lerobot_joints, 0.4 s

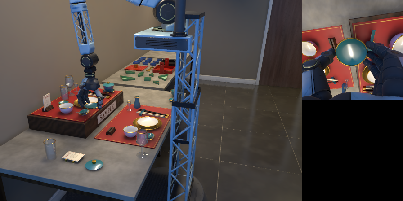R joints -23 63 4 125 25 -10 11, 464 204 195, 3 0 -100, 98 -19 3, 91, tips 0 -61 176, 30 44 178, 0 53 178, -30 46 178. Torso joints 904. Base. Camera -301 1575 826, 25 -90 -37, -96 -27 2
{"j1.pos": -23.2, "j2.pos": 62.8, "j3.pos": 4.0, "j4.pos": 125.0, "j5.pos": 24.5, "j6.pos": -10.2, "j7.pos": 11.4, "grip.pos": 60, "thumb_x.pos": 0.0, "thumb_y.pos": -61.4, "thumb_z.pos": 176.1, "index_x.pos": 30.3, "index_y.pos": 44.2, "index_z.pos": 178.3, "middle_x.pos": 0.0, "middle_y.pos": 52.9, "middle_z.pos": 178.3, "ring_x.pos": -30.3, "ring_y.pos": 45.8, "ring_z.pos": 178.3, "t1.pos": 904.0, "forward.pos": 0.0, "left.pos": 0.0, "turn_left.pos": 0.0}

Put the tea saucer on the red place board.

{"j1.pos": -8.6, "j2.pos": 68.7, "j3.pos": 7.1, "j4.pos": 135.3, "j5.pos": 16.0, "j6.pos": -25.7, "j7.pos": 7.3, "grip.pos": 50, "thumb_x.pos": 0.0, "thumb_y.pos": -52.7, "thumb_z.pos": 176.2, "index_x.pos": 30.3, "index_y.pos": 42.3, "index_z.pos": 178.2, "middle_x.pos": 0.0, "middle_y.pos": 43.2, "middle_z.pos": 178.0, "ring_x.pos": -30.3, "ring_y.pos": 42.0, "ring_z.pos": 178.0, "t1.pos": 903.6, "forward.pos": 0.0, "left.pos": 0.0, "turn_left.pos": 0.0}
